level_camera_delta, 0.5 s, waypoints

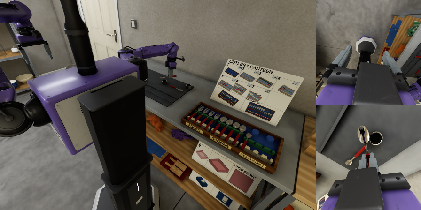R 112 536 1098, 0 100 0, -26 0 97, 11. L -619 304 788, 0 100 0, 67 0 74, 94. Base. Camera 1486, 2 60 80, 100 -3 0

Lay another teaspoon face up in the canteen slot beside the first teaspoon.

R561500368499573500489 L500500500 B500500500
